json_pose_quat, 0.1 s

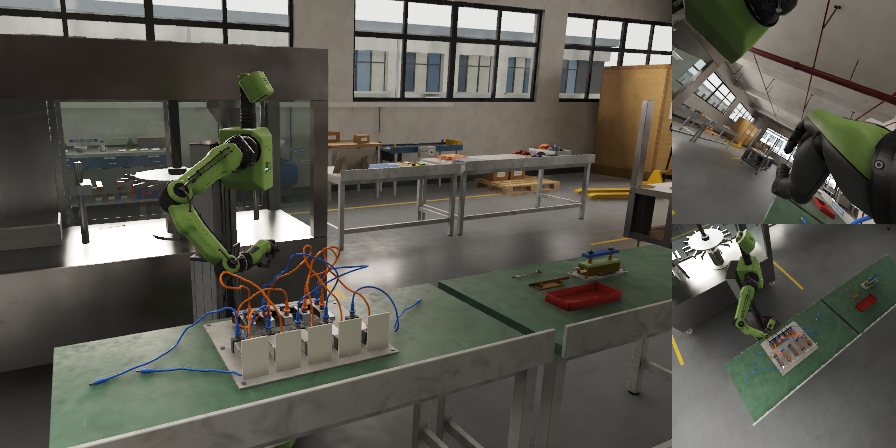R 251 -295 1045, 38 74 -55, 28 47 83, 9, tips 17 30 107, 18 64 108, 7 43 75, -10 40 66. Base. Camera 873 -2044 1629, -21 95 -24, 97 22 1
{"arm": {"position": [0.251, -0.295, 1.045], "rotation": [0.103, 0.221, 0.852, 0.463], "gripper": 0.009, "thumb": [0.017, 0.030, 0.107], "index": [0.018, 0.064, 0.108], "middle": [0.007, 0.043, 0.075], "ring": [-0.010, 0.040, 0.066]}, "base": [0.000, 0.000, 0.000]}

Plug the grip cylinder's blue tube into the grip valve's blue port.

{"arm": {"position": [0.283, -0.264, 1.042], "rotation": [0.099, 0.285, 0.838, 0.455], "thumb": [0.018, 0.030, 0.107], "ring": [-0.010, 0.040, 0.067]}}
